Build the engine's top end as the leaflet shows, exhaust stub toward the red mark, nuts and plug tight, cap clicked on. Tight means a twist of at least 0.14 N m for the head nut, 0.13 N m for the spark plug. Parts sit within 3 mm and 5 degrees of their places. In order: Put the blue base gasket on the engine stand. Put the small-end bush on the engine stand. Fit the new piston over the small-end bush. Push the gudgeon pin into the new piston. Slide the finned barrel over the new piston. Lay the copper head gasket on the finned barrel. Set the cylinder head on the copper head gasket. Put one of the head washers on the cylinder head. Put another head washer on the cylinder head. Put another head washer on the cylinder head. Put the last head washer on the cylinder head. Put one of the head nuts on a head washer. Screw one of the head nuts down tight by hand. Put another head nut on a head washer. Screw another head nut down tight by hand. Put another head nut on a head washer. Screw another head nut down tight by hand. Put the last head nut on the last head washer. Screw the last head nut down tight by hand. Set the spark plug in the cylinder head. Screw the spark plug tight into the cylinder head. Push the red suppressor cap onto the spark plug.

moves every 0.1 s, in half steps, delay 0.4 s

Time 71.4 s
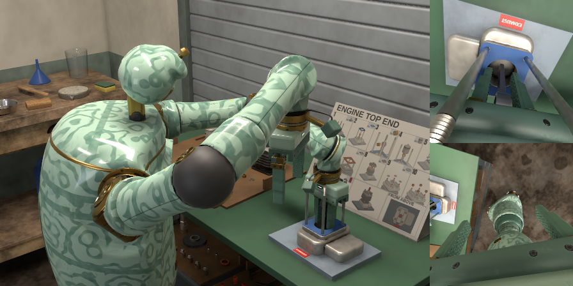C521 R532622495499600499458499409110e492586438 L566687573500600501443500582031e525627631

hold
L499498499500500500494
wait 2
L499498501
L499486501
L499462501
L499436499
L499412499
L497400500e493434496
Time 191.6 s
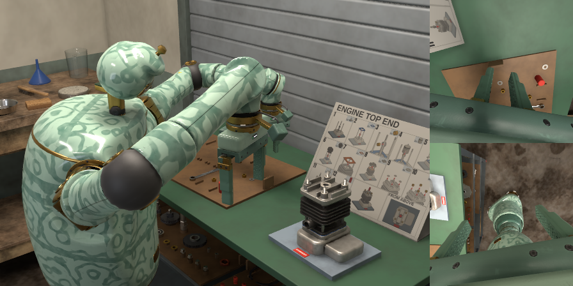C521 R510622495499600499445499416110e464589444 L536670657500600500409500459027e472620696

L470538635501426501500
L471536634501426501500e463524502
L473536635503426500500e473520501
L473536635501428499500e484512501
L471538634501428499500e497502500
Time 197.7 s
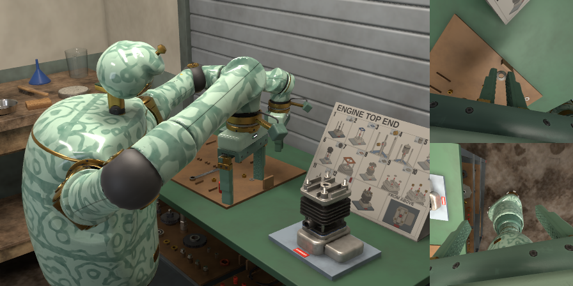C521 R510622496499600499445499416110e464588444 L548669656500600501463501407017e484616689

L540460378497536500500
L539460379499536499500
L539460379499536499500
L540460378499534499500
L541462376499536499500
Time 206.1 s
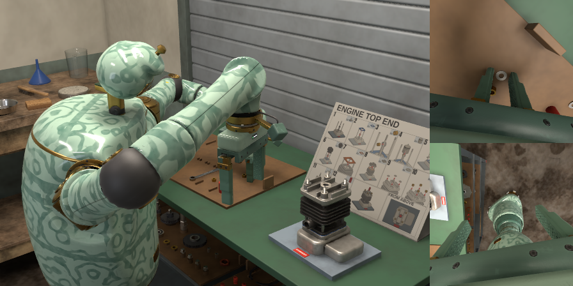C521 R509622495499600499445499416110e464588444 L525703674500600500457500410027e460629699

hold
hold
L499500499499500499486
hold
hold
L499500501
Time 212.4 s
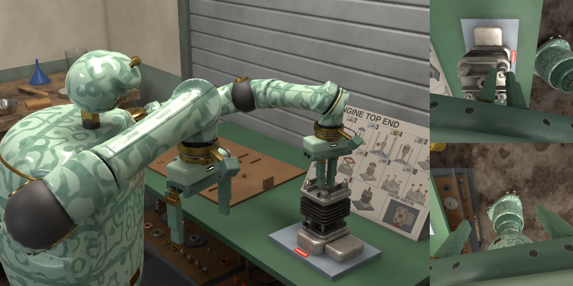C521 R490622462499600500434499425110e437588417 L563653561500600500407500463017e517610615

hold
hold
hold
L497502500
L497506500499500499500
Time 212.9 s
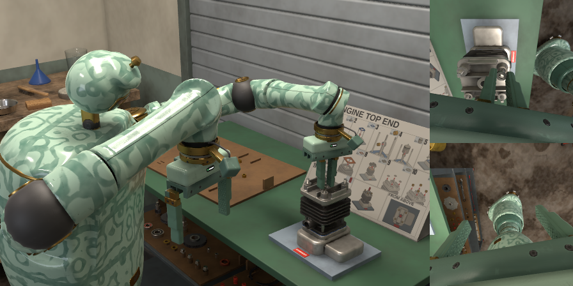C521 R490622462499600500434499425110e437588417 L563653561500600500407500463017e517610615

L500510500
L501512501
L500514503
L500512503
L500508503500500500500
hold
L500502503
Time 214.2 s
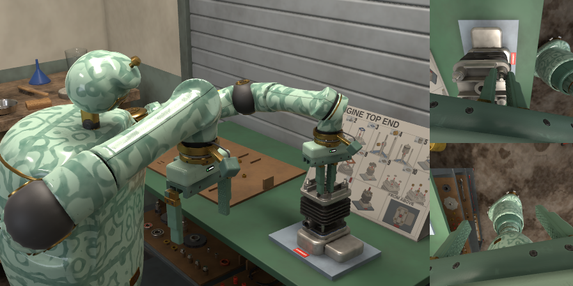C521 R490622462499600500434499425110e437588417 L563657561500600499407500464017e517612616

hold
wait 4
L497478508
L494460523500498500500
L485466562500494500500
L474486603500492500500
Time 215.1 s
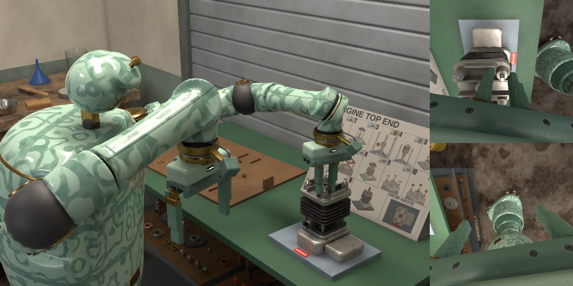C521 R490622462499600500434499425110e437588417 L563657561500600499407500464025e517612616

L464498630500490500500
L459504630501490501500
L447524621501490501500
L440544611501492501500
L433560601501492501500
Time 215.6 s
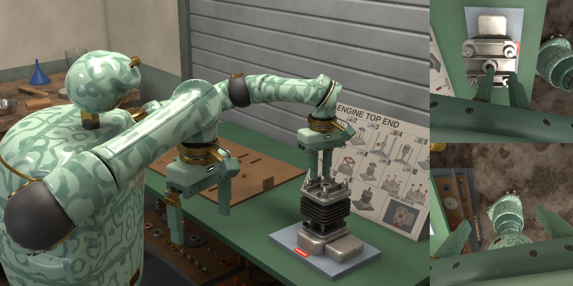C521 R490622462499600500434499425110e437588417 L560651576501600499408500460025e511610633

L425568595501492501500
L420572589500494503500
L414570586500494503500
L412568585501494501500
L410564582500492500500
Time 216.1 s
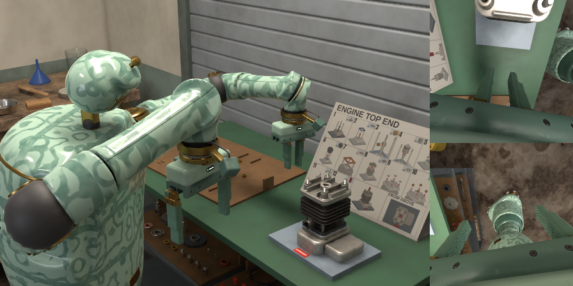C521 R490622462499600500434499425110e437588417 L545661605501600500412501453025e492619658

L407564579500492500500
L403562578501494501500
L404560576501494501500e372522521
L411560569499494501500e375526510
L440562547e415520502
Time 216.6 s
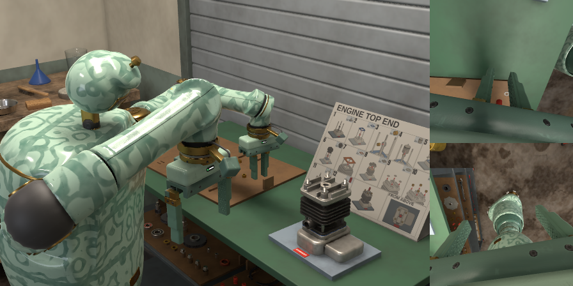C521 R490622462499600500434499425110e437588417 L522679626501600499415501447025e463627673

L469558525e462514498
L489536508e490508498
L499512501e500500500
Le503498500
hold
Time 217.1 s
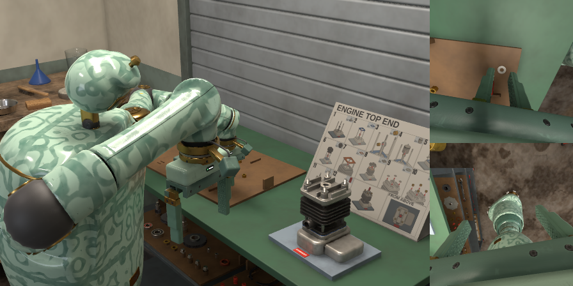C521 R489622462499600500434499425110e437588417 L502695642501600499417500444025e438632675

L500500500500496500500
L500504500503480500500
L499508499503466500500
L499508499501474501500
L499508499500488500500
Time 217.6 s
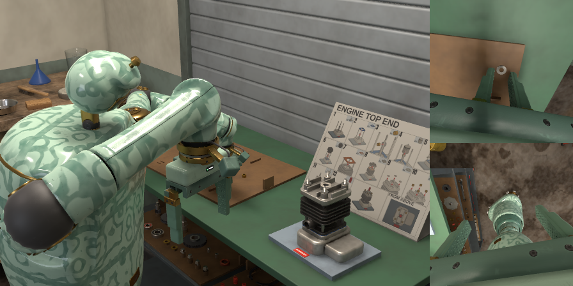C521 R490622462499600499434499425110e437588417 L501698643500600499417500444025e437632675

L500510500500498500500
L500510500
L500508500
L499508501
L499510501
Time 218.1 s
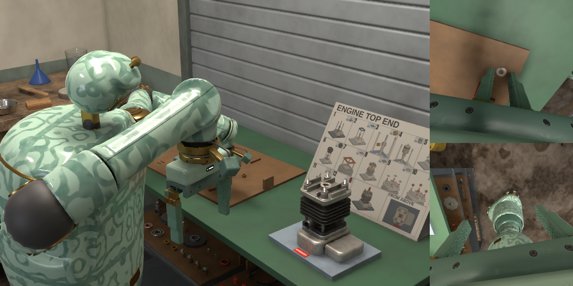C521 R490622462499600499434499425110e437588417 L501700642500600501428500430025e439631675

L500510500
L500510500
L500500500
hold
hold
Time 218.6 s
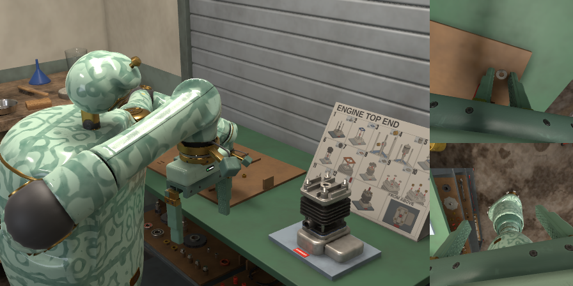C521 R490622462499600500434499425110e437588417 L501703643500600501428500430025e439631675

hold
hold
hold
L499500499500500500488
hold
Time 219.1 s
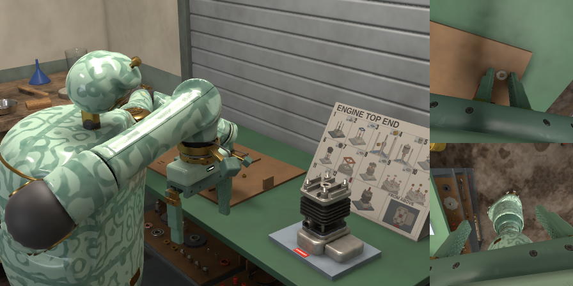C521 R490622462499600500434499425110e437588417 L501703643500600501428500430025e439631675

hold
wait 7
L507478496500502500500
L520456486500504500500
L551442470500508500500
L581438452500514500500
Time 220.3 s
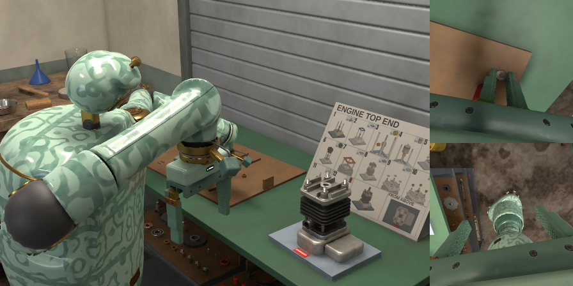C521 R490622462499600499434499425110e437588417 L501703642500600501428500430017e439631675

L598436441500518500500
L603434436500518500500
L599432435500518500500
L594430433499518499500
L590430432499518499500e604474449
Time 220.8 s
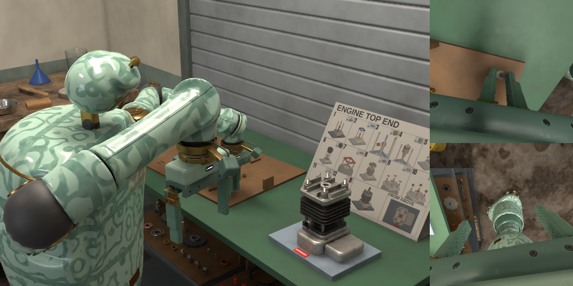C521 R490622462499600499434499425110e437588417 L514690635500600501423500436017e457628674

L587428429500520500500e600464439
L585424426501520499500
L576424423500520497500
L572420419500520497500
L569422416499522499500
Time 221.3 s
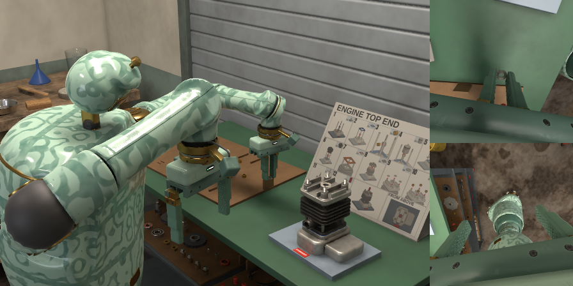C521 R490622462499600499434499425110e437588417 L539673619499600500414499449017e487622662

L569432410499524499500
L565450409500524497500
L549476424500518497500
L532496447500512497500
L517504475
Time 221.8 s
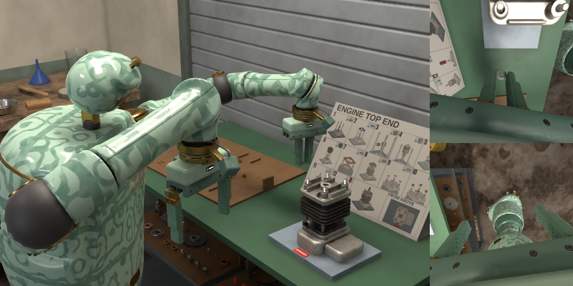C521 R490622462499600499434499425110e437588417 L561651595499600500405499469017e507611640

L507504493500504500500
hold
L499500501500500500500
L497500503
L497502503
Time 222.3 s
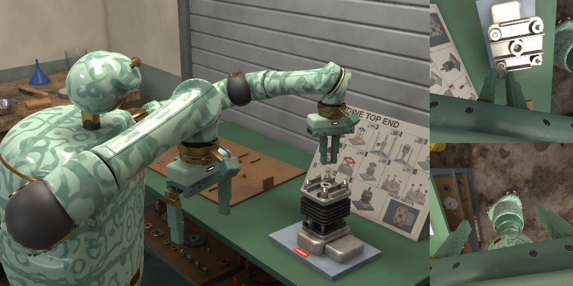C521 R490622462499600499434499425110e437588417 L570648583500600500402500479017e514609626

L497506503
L497508503499500499500
L497508503
L497508503
L500508503
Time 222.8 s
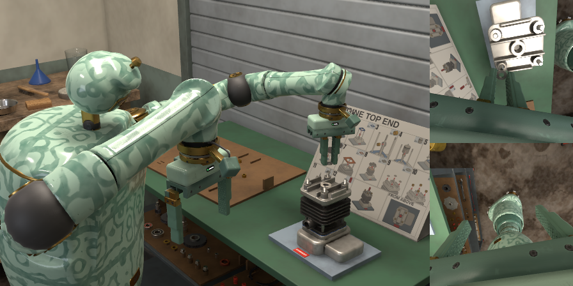C521 R490622462499600500434499425110e437588417 L569649584500600500402500479017e514610626

L499510501
L500510500
L500510500
L500510500
L497510500
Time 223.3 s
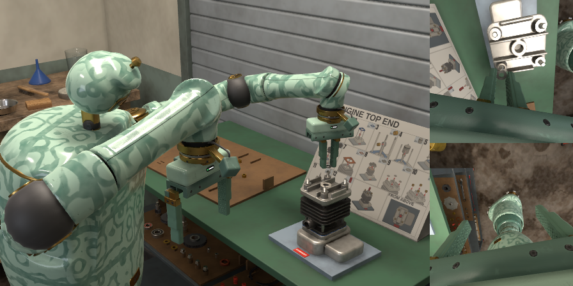C521 R490622462499600500434499425110e437588417 L569651584500600500402500479017e513611628

L497510500
L499512501
L499512501
L499510501
L499508501
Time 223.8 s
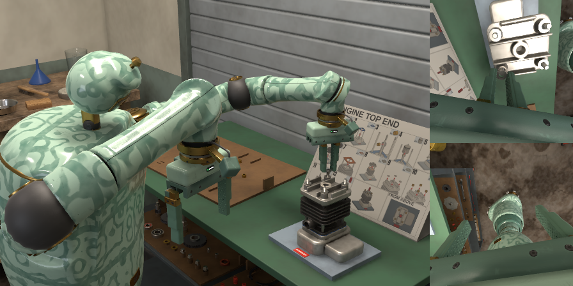C521 R490622462499600500434499425110e437588417 L569654584501600500402501479017e513613628

L499506501
hold
hold
hold
hold
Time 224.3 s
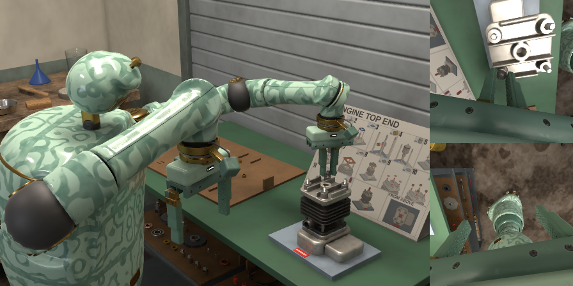C521 R490622462499600500434499425110e437588417 L569657584501600500402500479017e514614629

hold
L499498501500500500510
L499498501500500500507
hold
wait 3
L497480506
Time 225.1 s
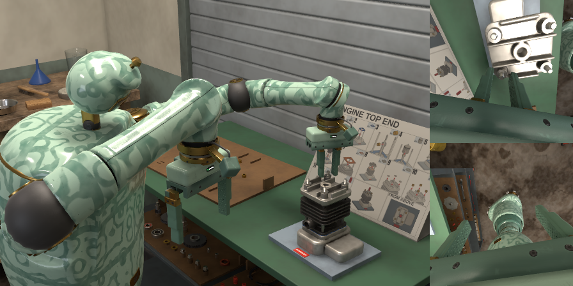C521 R490622462499600499434499425110e437588417 L569657584500600500402500479024e514614629

L491462517
L475468549
L455492583
L446514605500502500500
L445528610
L445538607501502501500
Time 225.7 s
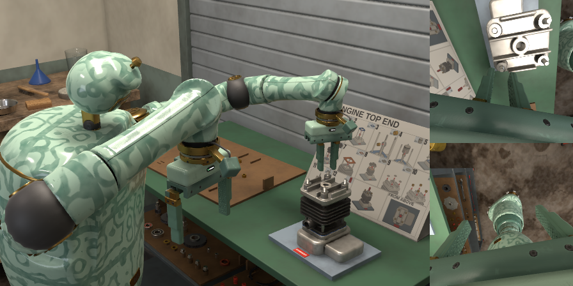C521 R490622462499600500434499425110e437588417 L567652588501600500402501479024e511612633

L442542607501502501500
L442544609
L443542611
L445542610501502501500
L445542607
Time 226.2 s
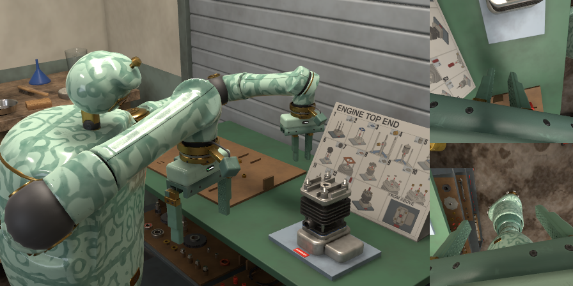C521 R490622462499600500434499425110e437588417 L553659615501600500402501481024e494619656

L445542607
L445540607500502500500
L446540605
L445542607500502500500
L445542607e425514517
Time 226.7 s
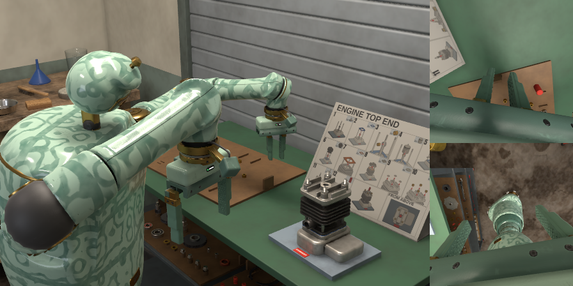C521 R490622462499600500434499425110e437588417 L536671646501600500402501482024e471625670

L446542605e431520512
L455554588
L465566565
L481570535
L494562514
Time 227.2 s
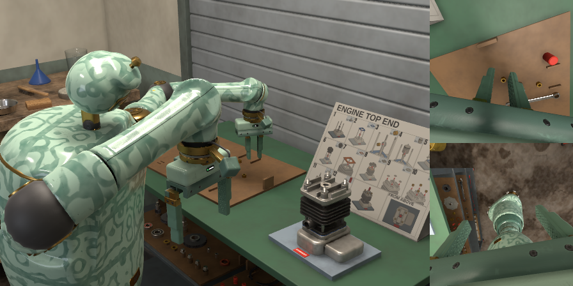C521 R490622462499600500434499425110e437588417 L522682673501600499401501483024e451629675

L500538503501502499500
hold
hold
hold
hold
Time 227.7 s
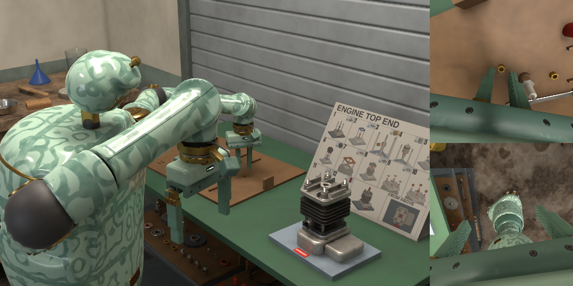C521 R490622462499600500434499425110e437588417 L518697680500600500401500484024e447631675

hold
L499500499500486500500
L499502499500464500500
L500502500499448501500e503500500
L500502500500442503500
L500502500501442501500
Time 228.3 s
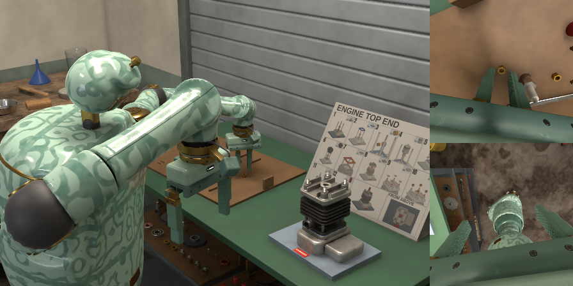C521 R490622462499600499434499425110e437588417 L518697679501600500402501481024e447630675

L499502499500442500500
L499502499500442500500
L501502499499442501500e503500500
L501504499499442501500
L500502500500442500500
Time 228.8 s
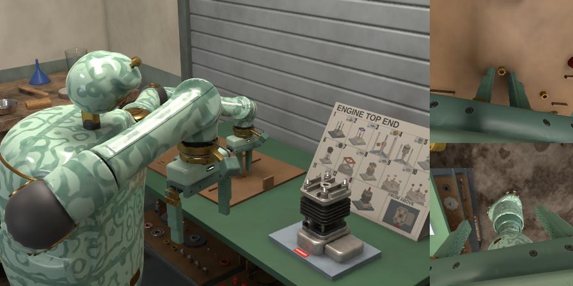C521 R490622462499600499434499425110e437588417 L518698679500600501423500436024e447629675

L497504500500454500500
L499506499500476500500
L500510500
L500512500
L500512500
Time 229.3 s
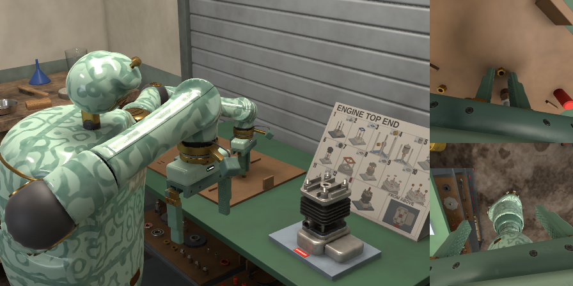C521 R490622462499600499434499425110e437588417 L518699679500600500463500407024e448628675

L500510500
L499510501
L497510500
L499510499
L499510499
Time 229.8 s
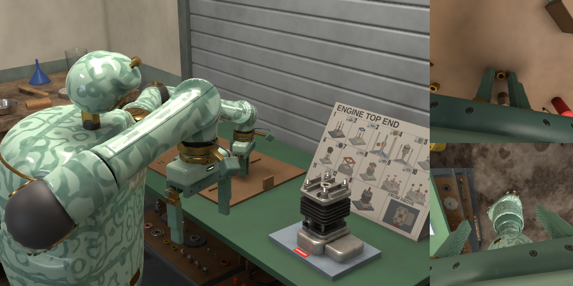C521 R490622462499600499434499425110e437588417 L518702679500600500466500406024e449628675

L500500500
hold
hold
hold
hold
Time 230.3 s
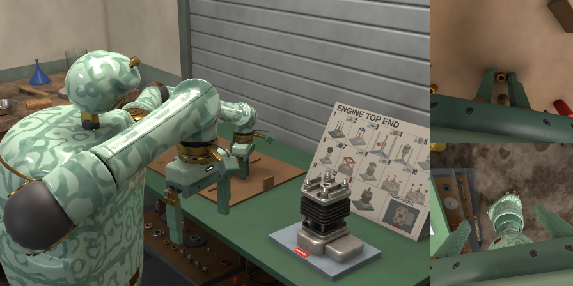C521 R490622462499600500434499425110e437588417 L518703679500600501465500406024e449628675

hold
L499498499500500500483
hold
hold
hold
hold
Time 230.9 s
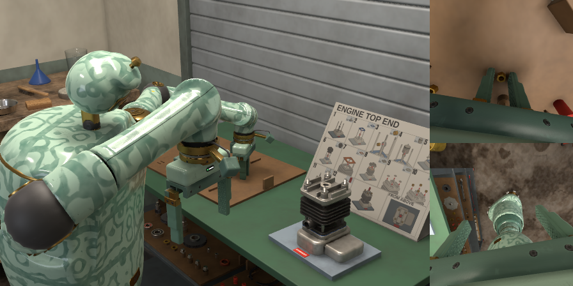C521 R490622462499600499434499425110e437588417 L519703679500600501465500406019e449628675

hold
L502476490500496500500
L507452476500492500500
L518438441500480500500
L530436407499470501500
L536436385499464501500
L537436380499462501500
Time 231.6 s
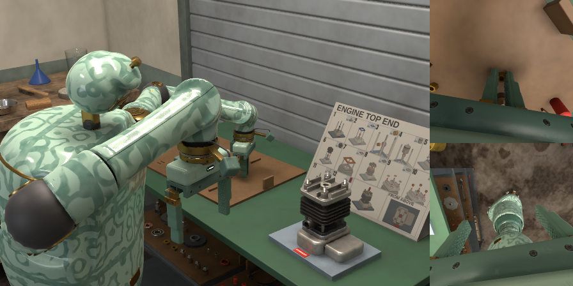C521 R490622462499600499434499425110e437588417 L519696676500600501469501405012e449628675

L537436380499462501500
L539436379499462501500
L538438382499462501500
L539438379499460501500
L537438380500460500500e595486458
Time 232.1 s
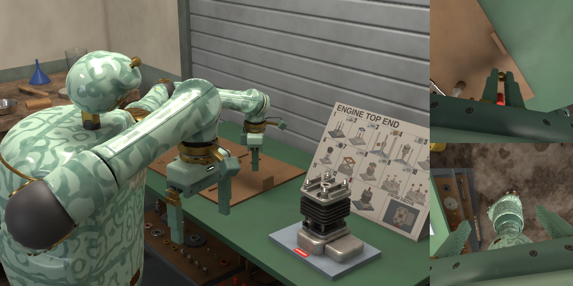C521 R490622462499600499434499425110e437588417 L528681650500600501498501400012e461626674

L537438383500462500500e591478448
L538434382500462500500
L536440382499462501500
L536438382499460499500
L537438380499460499500
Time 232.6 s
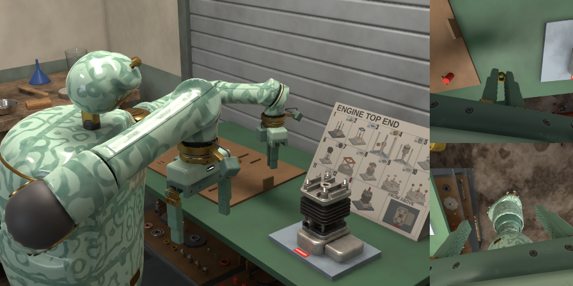C521 R490622462499600499434499425110e437588417 L539665619500600501533501405012e484623664

L536448382499460499500
L536458385500462500500
L530478407499470499500
L522498434499478499500
L512506469499488499500
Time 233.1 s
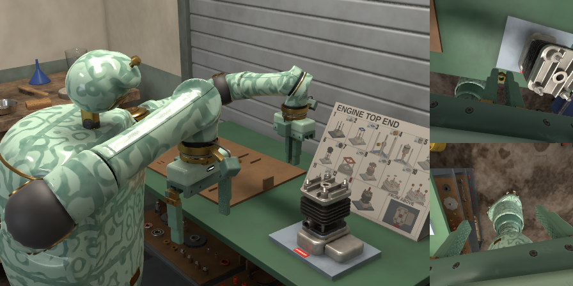C521 R490622462499600499434499425110e437588417 L550650589499600500563500423012e505612642

hold
L499500501
hold
hold
L500502500
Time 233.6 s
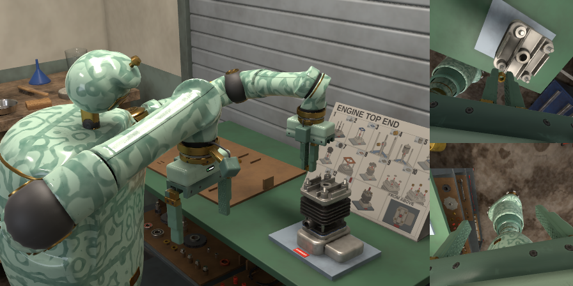C521 R490622462499600499434499425110e437588417 L555648574500600500575500434012e512608629

L499506499
L499508499
L499508499
L497508500
L499508501
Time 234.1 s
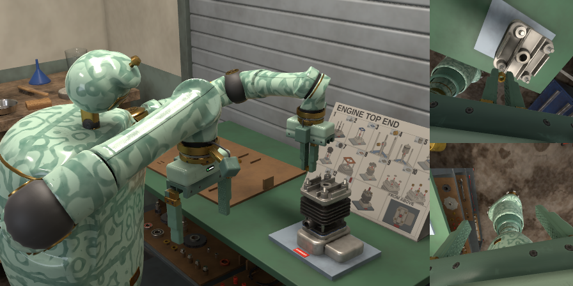C521 R490622462499600500434499425110e437588417 L555648574500600500575500434012e512608629

L499508501
L500510500
L500510500
L500508500
L497508500
